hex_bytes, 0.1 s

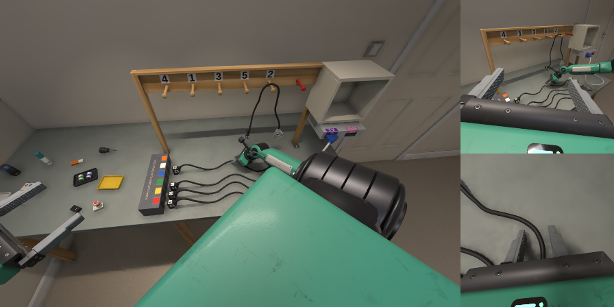R 28 784 637, -57 76 33, 48 -2 88, 38. L -354 332 155, 49 7 87, 86 16 -49, 110. Camera 802, 0 75 66, 100 0 0

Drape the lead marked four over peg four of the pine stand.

7FD80080780A802801A78800800800800800800000
